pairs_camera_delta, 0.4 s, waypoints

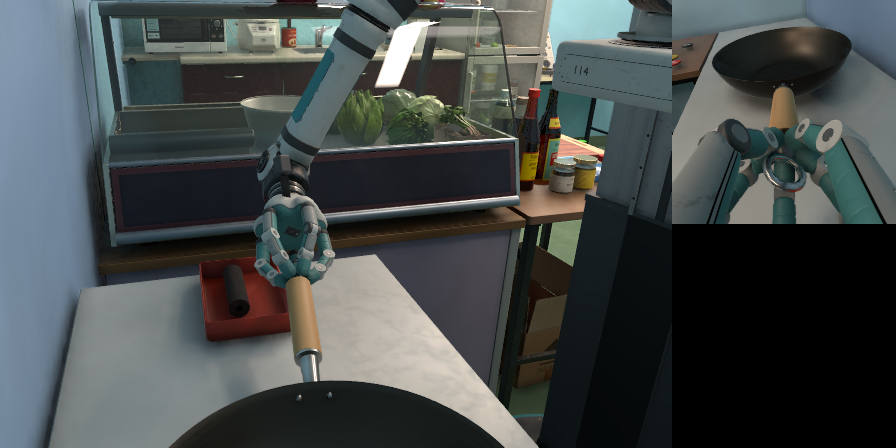R -52 67 762, 14 62 -77, -53 70 47, 13, tips 0 -13 146, 13 -4 146, 10 12 146, -9 13 147, -14 -5 146. Base. Camera 480, 2 -92 -38

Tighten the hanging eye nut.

position x=-2 y=+0 z=+0 rotation rx=+6.6 ry=+30.5 rz=-38.0 grip=-13 thumb thumb_x=+0 thumb_y=+8 thumb_z=-5 index index_x=-11 index_y=+5 index_z=-7 middle middle_x=-12 middle_y=-9 middle_z=-8 ring ring_x=+8 ring_y=-12 ring_z=-8 little little_x=+12 little_y=+4 little_z=-7 | base forward=+0 left=+0 turn_left=+0.0
